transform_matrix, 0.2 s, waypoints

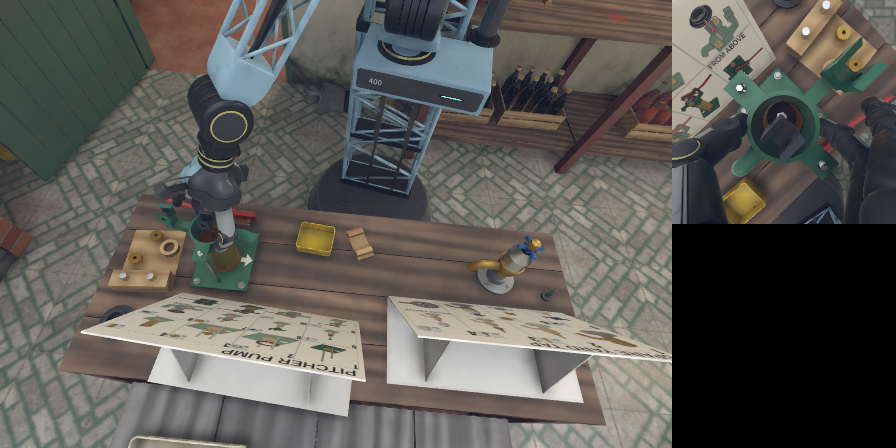R 689 -296 164, 27 -22 -94, -62 -78 0, 72, tips 0 -50 176, 30 95 176, 0 46 178, -30 94 176. Base. Camera 964 27 780, -50 -10 -86, -27 96 5
matrix: 0.736 -0.621 0.268 0.689 -0.583 -0.784 -0.215 -0.296 0.344 0.002 -0.939 0.164; gripper: 0.072; thumb: 0.000 -0.050 0.176; index: 0.030 0.095 0.176; middle: 0.000 0.046 0.178; ring: -0.030 0.094 0.176
base: 0.000 0.000 0.000

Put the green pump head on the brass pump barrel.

matrix: 0.736 -0.620 0.270 0.687 -0.582 -0.784 -0.215 -0.296 0.345 0.001 -0.939 0.160; gripper: 0.058; thumb: 0.000 -0.020 0.170; middle: 0.000 0.001 0.164; ring: -0.030 0.095 0.176
